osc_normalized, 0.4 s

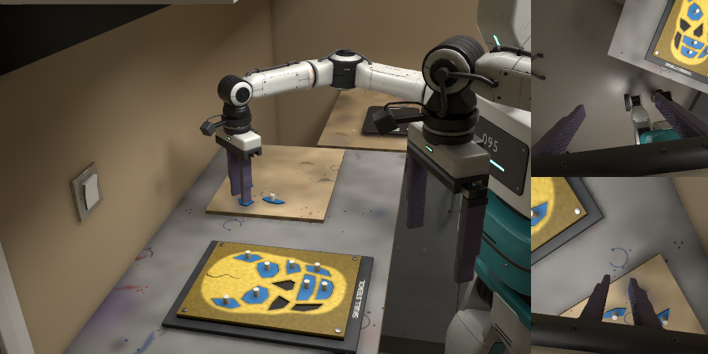R 538 -397 71, 2 1 -100, 36 -93 0, 34. L 374 234 290, 0 0 -100, 0 -100 0, 128. Base. Camera 754 873 779, -19 -87 -46, -97 24 -6

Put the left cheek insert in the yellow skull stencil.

[-0.086, -0.279, -0.054, 0.002, 0.029, -0.018, 0.46, 0.000, 0.000, 0.000, 0.000, 0.000, 0.000, -1.00, 0.000, 0.000, 0.000]
